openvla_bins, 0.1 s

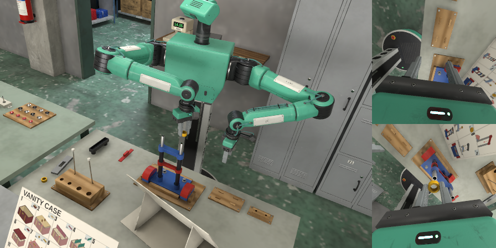R -10 35 1323, -10 83 55, -84 22 -49, 27. L 198 156 1439, -11 82 56, -45 45 -77, 60. Base. Camera 1141, 10 -83 -55

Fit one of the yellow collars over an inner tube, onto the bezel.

126 135 134 128 128 128 1 128 128 128 128 128 128 139 128 128 128
